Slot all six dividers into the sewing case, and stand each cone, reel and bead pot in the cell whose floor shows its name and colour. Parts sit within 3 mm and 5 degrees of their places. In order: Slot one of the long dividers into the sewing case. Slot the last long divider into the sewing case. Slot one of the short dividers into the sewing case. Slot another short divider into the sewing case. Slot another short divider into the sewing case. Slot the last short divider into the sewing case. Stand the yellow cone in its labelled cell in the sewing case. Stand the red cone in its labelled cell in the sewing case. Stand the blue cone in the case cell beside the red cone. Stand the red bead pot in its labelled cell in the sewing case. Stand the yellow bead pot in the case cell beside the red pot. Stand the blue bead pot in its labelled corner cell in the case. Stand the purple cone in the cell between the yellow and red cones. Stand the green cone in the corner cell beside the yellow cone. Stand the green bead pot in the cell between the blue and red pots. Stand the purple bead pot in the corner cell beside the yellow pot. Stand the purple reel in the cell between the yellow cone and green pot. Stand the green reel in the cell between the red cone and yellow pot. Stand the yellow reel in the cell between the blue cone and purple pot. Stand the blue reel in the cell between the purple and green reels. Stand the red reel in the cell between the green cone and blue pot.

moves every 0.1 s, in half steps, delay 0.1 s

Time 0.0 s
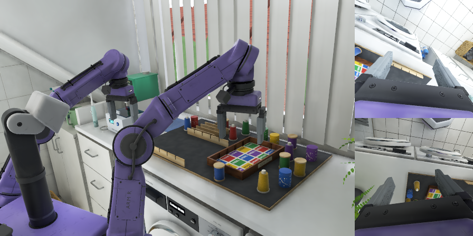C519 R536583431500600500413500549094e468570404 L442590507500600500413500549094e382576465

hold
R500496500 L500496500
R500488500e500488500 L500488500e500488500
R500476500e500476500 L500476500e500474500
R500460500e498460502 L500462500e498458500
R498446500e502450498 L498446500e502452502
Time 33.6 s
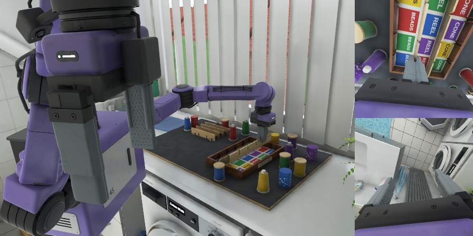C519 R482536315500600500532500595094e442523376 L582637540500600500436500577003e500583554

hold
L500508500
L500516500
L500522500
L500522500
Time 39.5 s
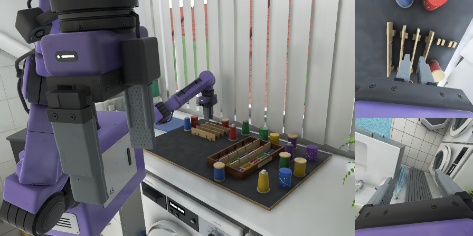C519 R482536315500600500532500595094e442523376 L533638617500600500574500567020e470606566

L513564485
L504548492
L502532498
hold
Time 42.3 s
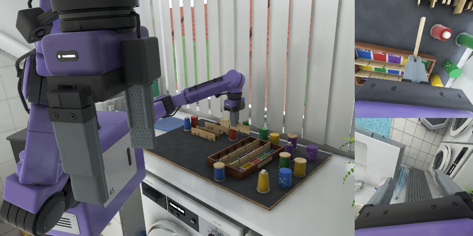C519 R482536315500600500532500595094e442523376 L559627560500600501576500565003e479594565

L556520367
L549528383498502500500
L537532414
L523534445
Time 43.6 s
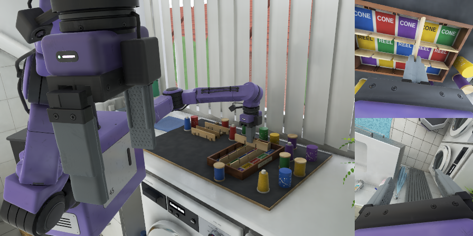C519 R482536315500600500532500595094e442523376 L569635538500600500576500565003e489587561

L498512498
L498518498
L500520500
L500522500
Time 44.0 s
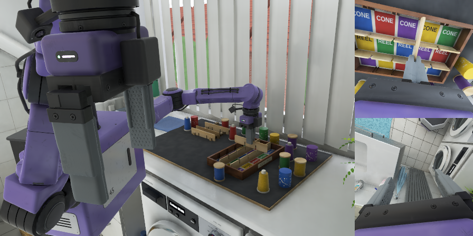C519 R482536315500600500532500595094e442523376 L569638538500600500576500565003e489587561

L500524500
L500528500
L500532500
L500534500
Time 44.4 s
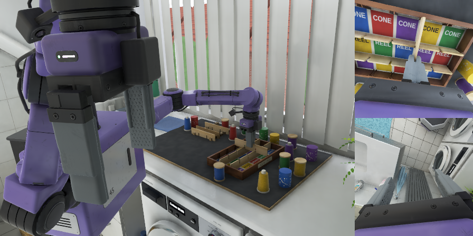C519 R482536315500600500532500595094e442523376 L569642538500600500576500565003e489588561

L500532500
L500526500
L500518500
hold
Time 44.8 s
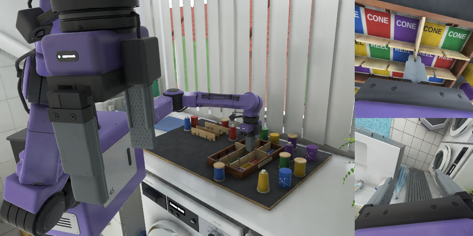C519 R482536315500600500532500595094e442523376 L569647538500600500576500565003e489588561

hold
hold
L500500500502500500533
hold
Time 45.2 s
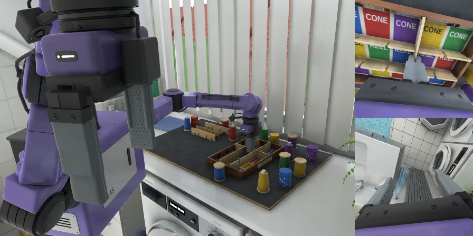C519 R482536315500600500532500595094e442523376 L569647538500600500576500565011e488588561

hold
hold
L498496500
L498480500
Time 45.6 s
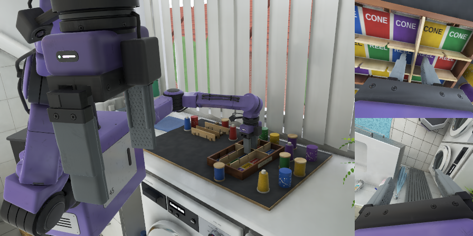C519 R482536315500600500532500595094e442523376 L569647538500600501576499565036e489588561

L498460502
L489448513
L476446531
L456454557500498500500
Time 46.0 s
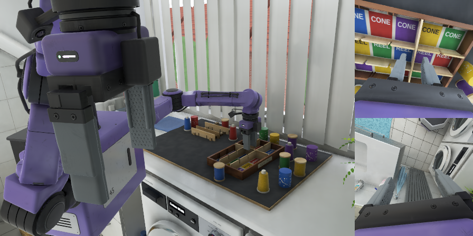C519 R482536315500600500532500595094e442523376 L568640539500600501576499565036e487589562

L437464582
L424476602
L417484611
L415490615
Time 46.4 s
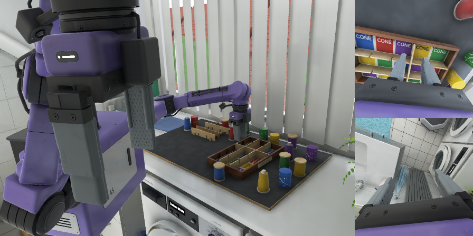C519 R482536315500600500532500595094e442523376 L557635554501600500576499565036e475597566

L415494615
L413496617500498502500
L413498617
L411498617
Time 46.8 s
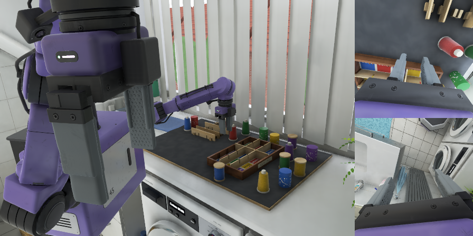C519 R482536315500600500532500595094e442523376 L544634572501600500575499566036e464605567

L411496617e436512502
L411490617e438498502
L413486617502498502500e444480505
L413480615e450478503
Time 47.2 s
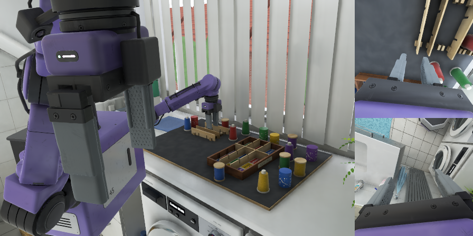C519 R482536315500600500532500595094e442523376 L530633590501600500575500566036e454606568

L415476611e456470503
L430478592e468468504
L450482567e478474503
L472494538
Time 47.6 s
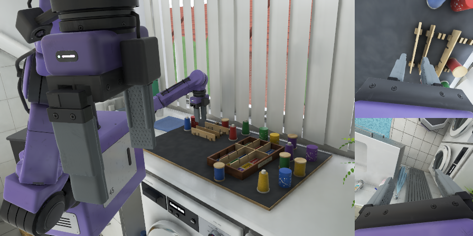C519 R482536315500600500532500595094e442523376 L518630605500600500575500567036e448602568

L487504519
L496510508
L498510502
hold
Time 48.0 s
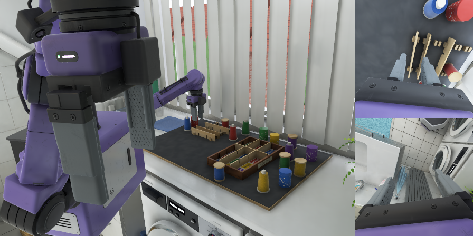C519 R482536315500600500532500595094e442523376 L517631608500600500575500567036e447602568

hold
L500500500
hold
hold
L511524489500500500484
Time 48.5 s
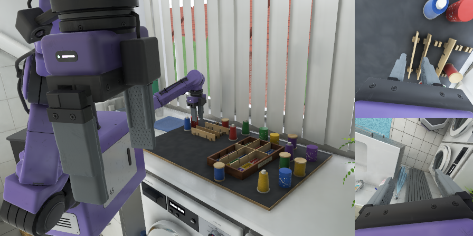C519 R482536315500600500532500595094e442523376 L517631608500600500575500567036e447602568

L521546477
L530566468
L532570466
L524570475
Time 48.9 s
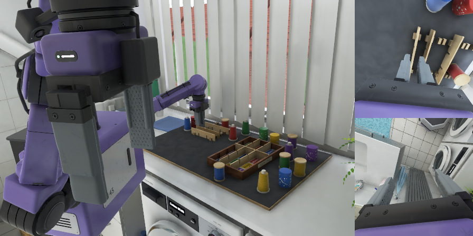C519 R482536315500600500532500595094e442523376 L521639604500600500575500567020e448605568

L513562485
L504548494
L502532498
hold
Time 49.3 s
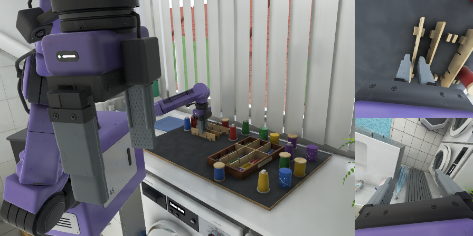C519 R482536315500600500532500595094e442523376 L522648602500600500575500567020e447608567

hold
hold
hold
L498500500500500500480
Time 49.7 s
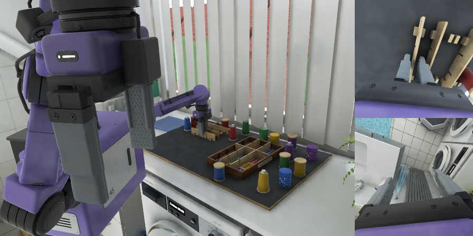C519 R482536315500600500532500595094e442523376 L522649602500600500575500567020e447608567

hold
hold
L500500500
L500496500
L500480498e502500500
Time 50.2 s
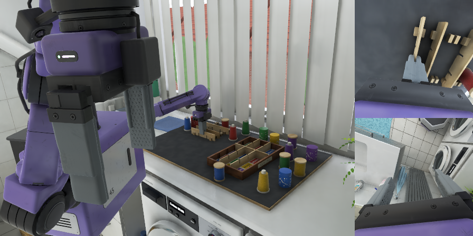C519 R482536315500600500532500595094e442523376 L522649602500600500575500567003e447608567

L502460496
L509446479
L521440457
L537446426
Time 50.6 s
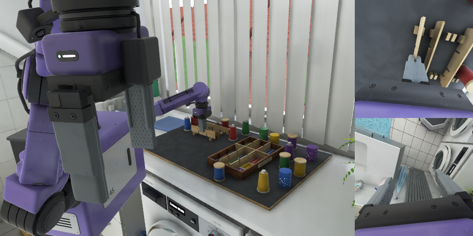C519 R482536315500600500532500595094e442523376 L523643601500600500575500567003e448606568

L550456399
L559468379
L562478367498502500500
L564486364
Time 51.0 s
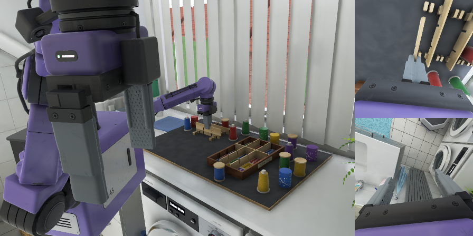C519 R482536315500600500532500595094e442523376 L531636585500600501575499567003e451601569

L564492362
L567496360
L567498360500502500500
L567498360
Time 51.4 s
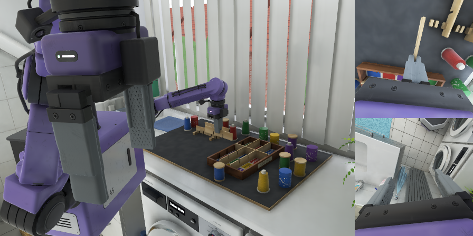C519 R482536315500600500532500595094e442523376 L541635564500600501575500566003e461596569

L566496362
L566494362
L564494366498502498500
L553494389
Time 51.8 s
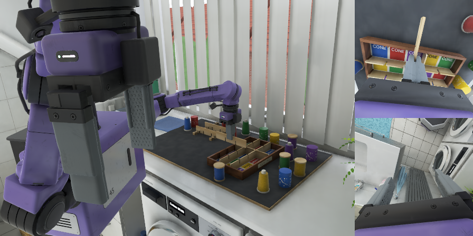C519 R482536315500600500532500595094e442523376 L552634542500600501576500565003e475592567

L539496418
L523502453
L509508479
L502510492
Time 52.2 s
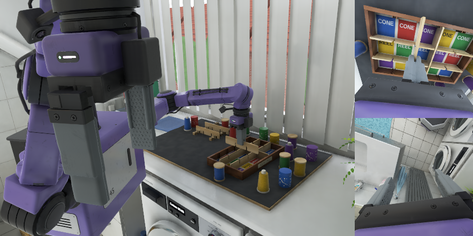C519 R482537315500600500532500595094e442523376 L558634529500600501576499565003e483590564

L500508498
hold
L500502500
L500502500
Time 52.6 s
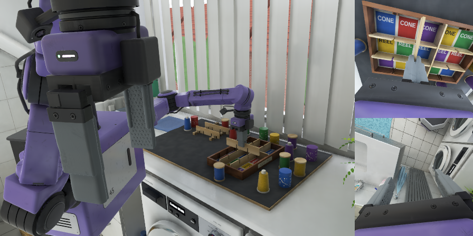C519 R482536315500600500532500595094e442523376 L558635528500600500576499565003e483590564

hold
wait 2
L500506500
L500512500500500502500
L500518500
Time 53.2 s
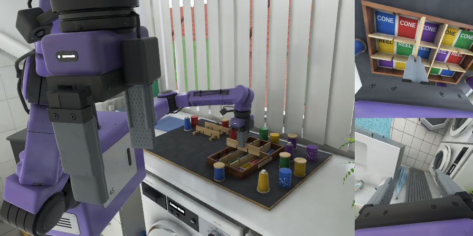C519 R482536315500600500532500595094e442523376 L558636528500600500576499565003e483590564

L500518500
L500520500
L500522500
L500528500
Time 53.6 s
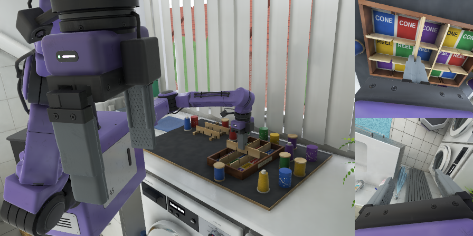C519 R482536315500600500532500595094e442523376 L558639529500600500576500565003e483591564

L500534500
L500536500
L500534500
L500524500
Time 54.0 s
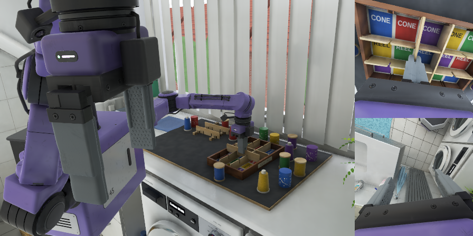C519 R482536315500600500532500595094e442523376 L558644528499600500576500565003e483591564

L500516500
L500508500
hold
hold
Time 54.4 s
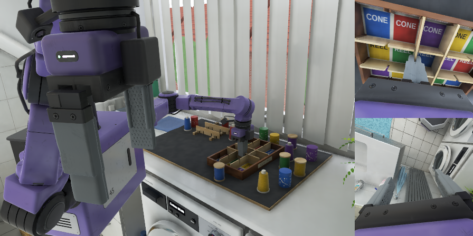C519 R482536315500600500532500595094e442523376 L558647528500600500576500565003e483591564

hold
L500500500500500500533
hold
hold
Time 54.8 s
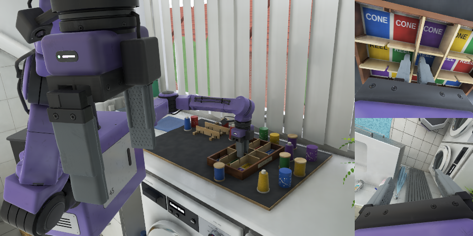C519 R482536315500600500532500595094e442523376 L558647528500600500576500565036e483591564

hold
L500488500
L498470500
L495452510
L488446527
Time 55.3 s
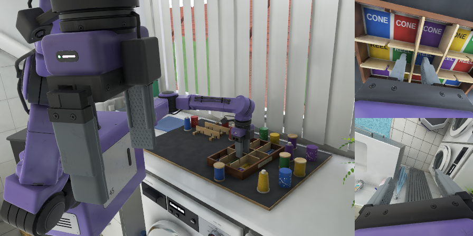C519 R482536315500600500532500595094e442523376 L558645529500600500576500565036e482591564

L477450557
L463460590
L453470615
L446478629500498500500
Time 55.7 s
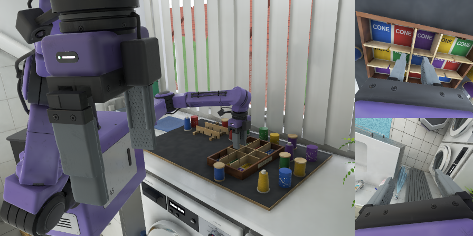C519 R482537315500600500532500595094e442523376 L555637538500600500576500565036e475593567

L444486637
L444492637
L444496639
L444498639
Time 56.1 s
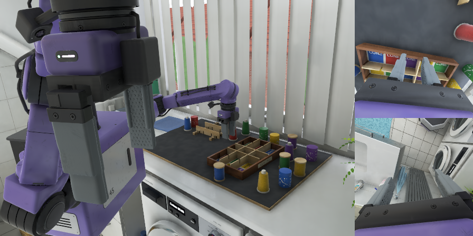C519 R482536315500600500532500595094e442523376 L546634559500600500576500565036e463596569

L441498641
L442494639502498500500
L442490639
L444488639
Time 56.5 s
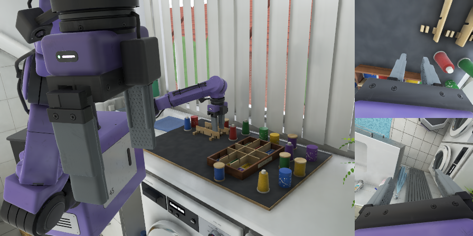C519 R482536315500600500532500595094e442523376 L537634581500600500575500566036e456599569

L444484639
L444480639500498500500e506508498
L449478623
L460480596
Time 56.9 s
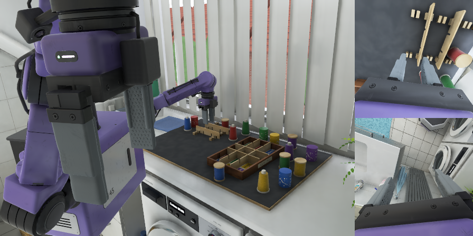C519 R482536315500600500532500595094e442523376 L528631603500600500575500566036e455600569

L474490563
L488500531
L495508514
L500508504
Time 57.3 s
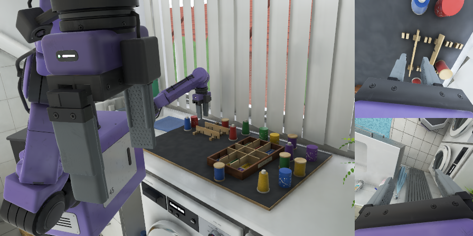C519 R482536315500600500532500595094e442523376 L524630613500600499575500567036e457600569

L500508502
hold
hold
hold
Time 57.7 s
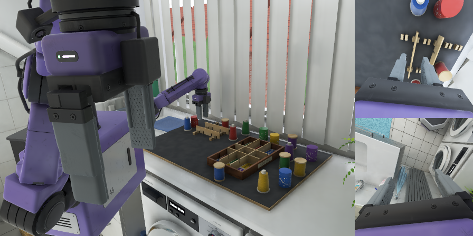C519 R482536315500600500532500595094e442523376 L524631614500600500575500567036e457600569

hold
hold
L511522489500500500484
L519546477
L528564468
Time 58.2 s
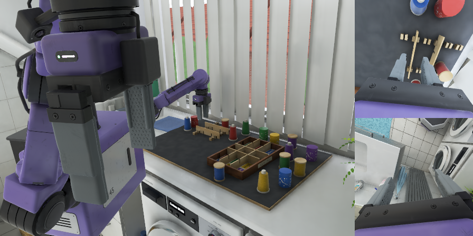C519 R482536315500600500532500595094e442523376 L525634612500600500574500567020e457601569

L530572466
L524568473
L513562485500500500500
L504548494
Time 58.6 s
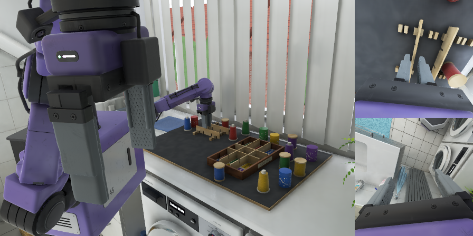C519 R482536315500600500532500595094e442523376 L529645608500600500575500567020e456603568

L500532498
L500518500
hold
hold
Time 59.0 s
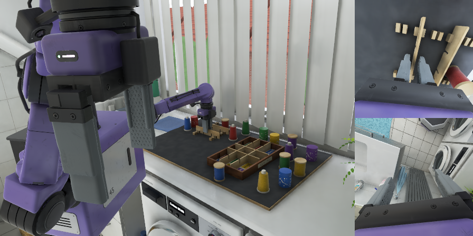C519 R482536315500600500532500595094e442523376 L529649608500600500574500567020e456604568

hold
hold
L500498500500500500480
hold
hold
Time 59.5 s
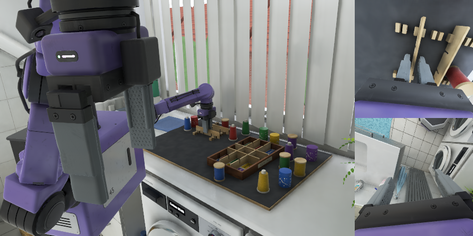C519 R482536315500600500532500595094e442523376 L529649608500600500574500567003e456604568

hold
L500488500
L500466498e504498500
L506446492
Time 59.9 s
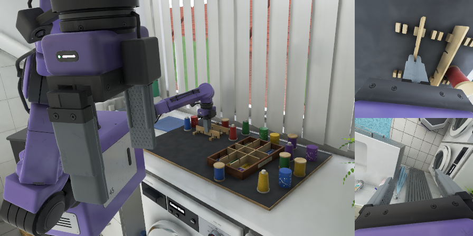C519 R482536315500600500532500595094e442523376 L529647608500600500574500567003e456604568

L515434479
L532434460
L554438435
L571450414500502500500
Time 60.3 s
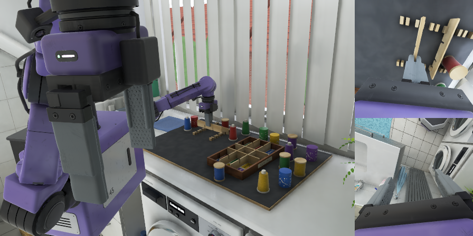C519 R482536315500600500532500595094e442523376 L533637603500600500574500567003e459601569

L586462397
L593474387
L595484384
L597490382500502500500
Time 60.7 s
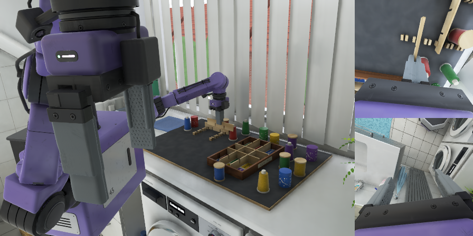C519 R482536315500600500532500595094e442523376 L547632586500600501575500566003e468596568

L597496382
L597498382
L597500380
L597502380
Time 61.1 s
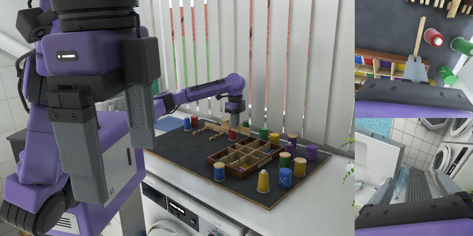C519 R482536315500600500532500595094e442523376 L563632568499600501575500566003e481591565

L597504382498502498500
L586508395
L569510418
L545512447
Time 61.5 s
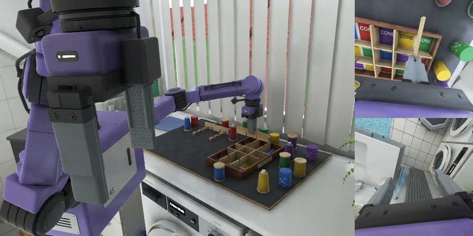C519 R482536315500600500532500595094e442523376 L577633550499600500576500565003e494586558

L524514473
L509514490500500500500
L502510498
L500508500
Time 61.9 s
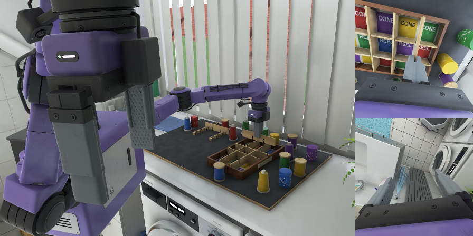C519 R482536315500600500532500595094e442523376 L580635547500600500576500565003e497586556

hold
hold
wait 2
L498506500
L498512500
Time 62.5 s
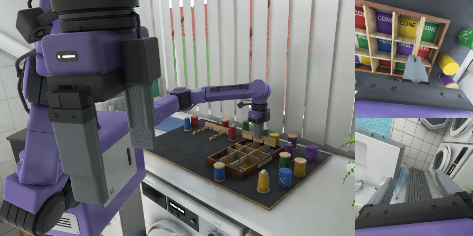C519 R482536315500600500532500595094e442523376 L580635547500600500576500565003e497586556

L498516500
L500518500
L500520500
L500524500
